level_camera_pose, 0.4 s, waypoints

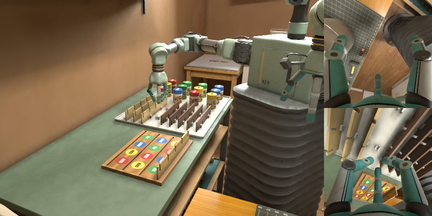R -20 477 1302, -1 100 -1, 91 0 -42, 23, tips 0 -20 146, 17 10 146, -17 10 146. L 399 266 678, 0 100 0, -53 0 85, 142, tips 0 82 147, 71 -41 147, -71 -41 147. Base. Camera 594, 0 37 93, 100 0 0
R495619576499600499591500458023t500500500i500500500m500500500 L600567419500600500447500585142t500500500i500500500m500500500 B500500500

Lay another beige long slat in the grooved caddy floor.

R491625596500600500591500458023 L600566420
